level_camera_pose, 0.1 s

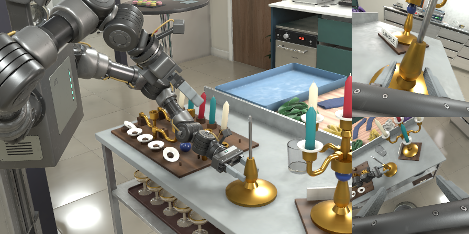R -2 364 1023, 56 78 28, 35 8 -93, 110. L 185 813 1417, 67 26 -69, -72 -2 -70, 61. Camera 889, -3 39 92, 100 7 0
R499591506556578528535508407110 L546703604567526431428498430061

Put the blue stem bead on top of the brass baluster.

L542701609
